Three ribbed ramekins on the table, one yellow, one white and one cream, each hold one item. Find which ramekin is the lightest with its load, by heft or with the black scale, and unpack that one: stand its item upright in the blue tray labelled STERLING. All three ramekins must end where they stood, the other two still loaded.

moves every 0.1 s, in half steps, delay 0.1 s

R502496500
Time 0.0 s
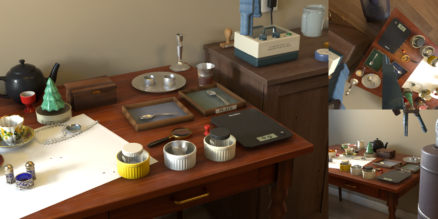C524 R561621648501600500467500406116e606507636

R499502490500498502500
R495508476
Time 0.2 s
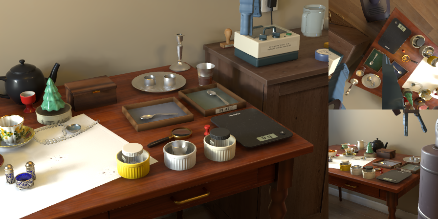C524 R561621648501600500467500406116e606507636

R487518455502494506500
R480530435505488510500
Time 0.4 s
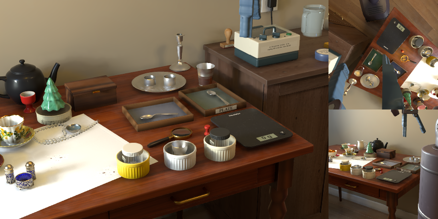C524 R560623644500600500468500405116e606507635

R474536421505484514500
R469538412503482520500
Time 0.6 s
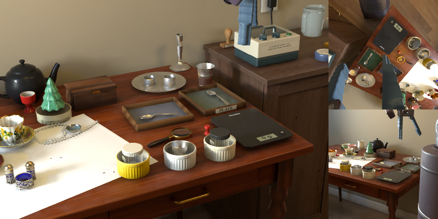C524 R557627637496600502473501404116e605508629

R471540407503480522500
R469540408503478524500
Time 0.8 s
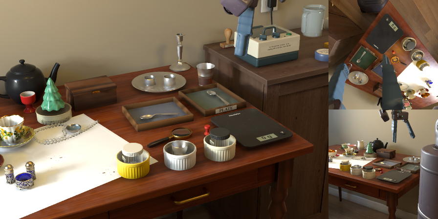C524 R554632627489599503480501402116e604510622

R469540410501476526500
R469540408499474526500
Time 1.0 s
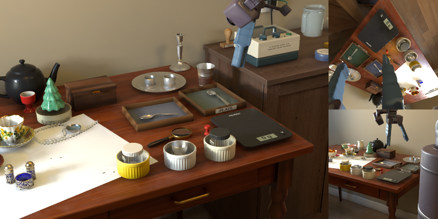C524 R550637617481598503489501401116e604513614

R469540406499474526500
R469540408497476526500
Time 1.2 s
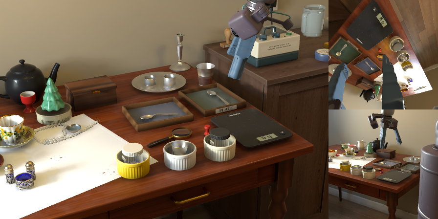C524 R547641607472596502498501400116e604516608

R469540406495476524500
R471540407495478522500
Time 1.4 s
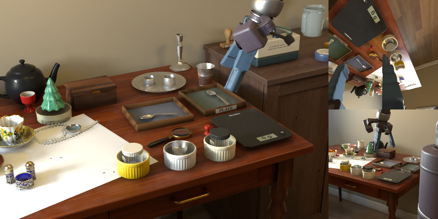C524 R543646597463593498507501400116e603520602

R471546411495482520500
R473554417495484518500
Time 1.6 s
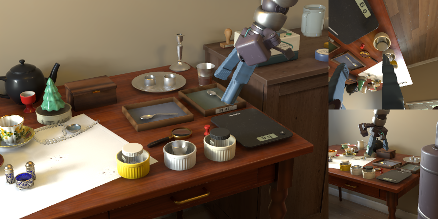C524 R540651587457590494515501401116e601526596

R480556437497488514500
R488552463
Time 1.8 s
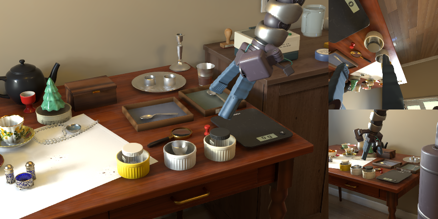C524 R537658578453588491520501402116e598533590

R497540486
R498520496
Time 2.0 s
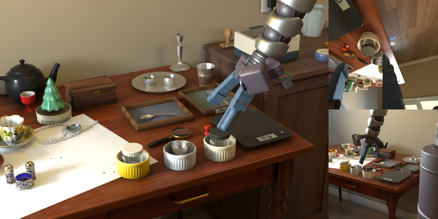C524 R536664575452587491521501402116e596539586

R502508500
hold
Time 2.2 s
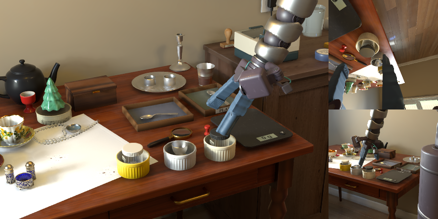C524 R536666575451587490521501402116e595542585

R504498502498500500500
hold
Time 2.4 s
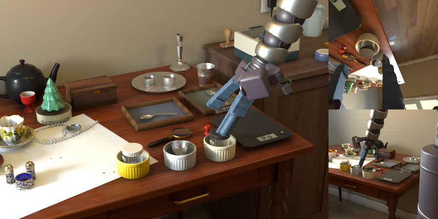C524 R536666575451587490521500402116e595542586

hold
R502508502
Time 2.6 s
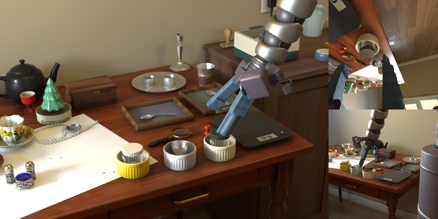C524 R536666575451587489521500402116e595542587

R502522504
R502542506
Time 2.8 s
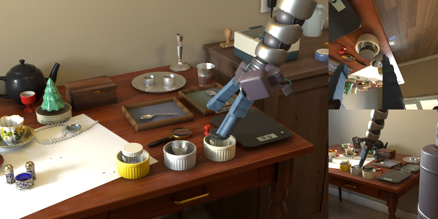C524 R536668575451587489521500402116e594543587

R505560510
R503560510
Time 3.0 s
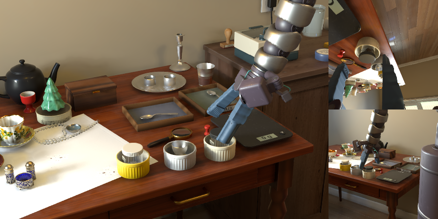C524 R536674575452587489521500402116e593547586

R503550510e481550511
R504534508
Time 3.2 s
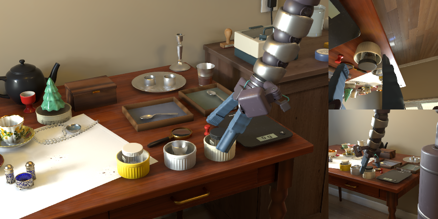C524 R536681576452587489521500402116e590554587

R502516504
R502504502
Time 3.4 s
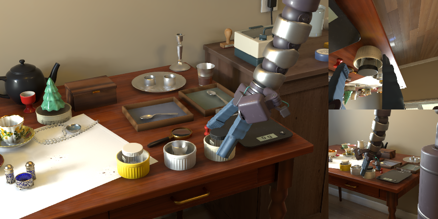C524 R536684577452587489521500402116e589558588

R502500502
R502498502500500500463
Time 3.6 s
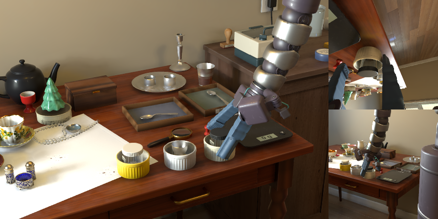C524 R536685577451587489521500402116e589559588

hold
hold
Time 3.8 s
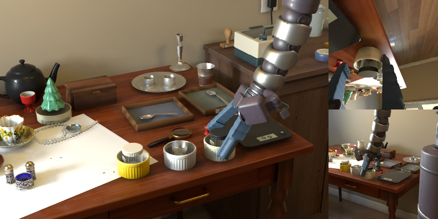C524 R536685577452587489521500402107e589559588

hold
hold
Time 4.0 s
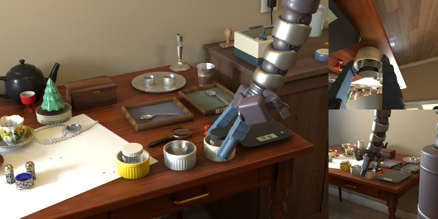C524 R536685577452587489521500402092e589559588

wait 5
R502494500
R504492500
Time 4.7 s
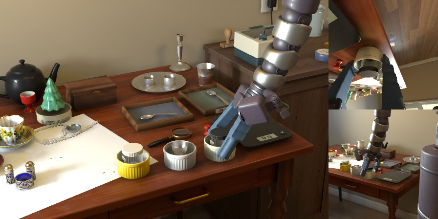C524 R536685577452587489521500402091e589559588

hold
R502494502
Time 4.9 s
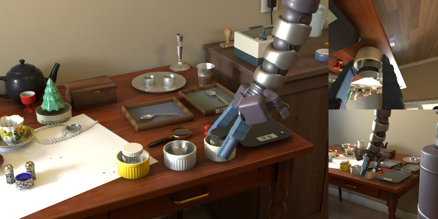C524 R537685577452587489521499402091e589559588

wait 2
R502490502
R502482502
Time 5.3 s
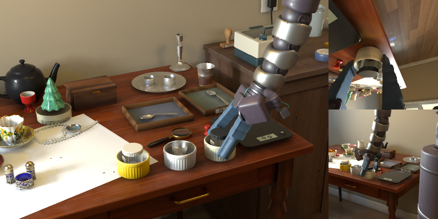C524 R536685577452587489521499402091e589559588

R502476502
R502476500
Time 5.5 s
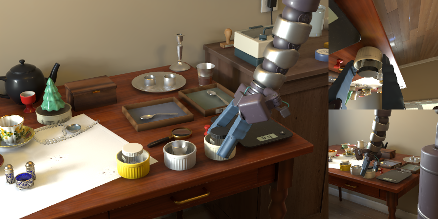C524 R537684577452587489521499402091e589558588

R502478500
R502480502
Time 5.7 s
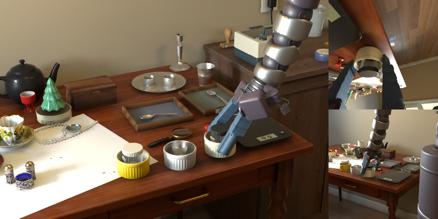C524 R537682577452587489521499402091e590556588

R502486502
hold
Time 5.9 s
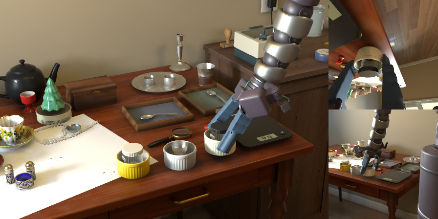C524 R536680577451587489521499402091e590554589

hold
R504496502502500502500
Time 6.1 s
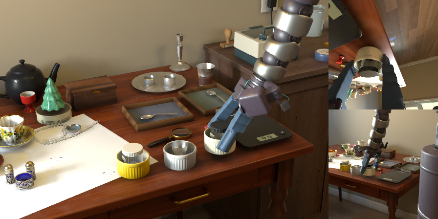C524 R536680577452587489521499402091e590554589

hold
hold
